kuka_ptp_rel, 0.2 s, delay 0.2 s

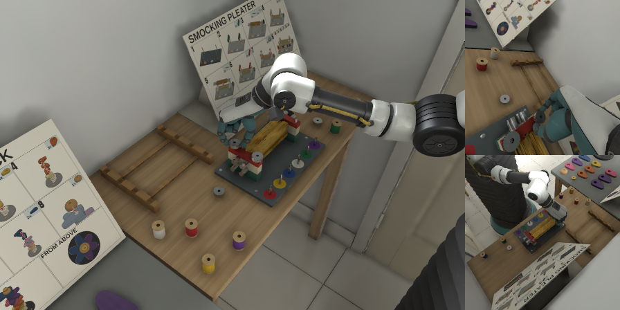R joints 29 12 72 14 -64 -4, 595 -323 97, 0 1 -100, 100 1 0, 15, tips 15 27 125, 15 68 126, 7 45 69, -10 42 62, -22 40 56. Torso joints 408. Base. Camera 536 402 789, 6 -70 -71, -99 -12 3

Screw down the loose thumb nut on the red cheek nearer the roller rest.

GRIP(9.1)
SET_thumb({thumb_x -9.7, thumb_y 5.6, thumb_z 0.1})
SET_index({index_x 8.9, index_y -5.4, index_z 0.1})
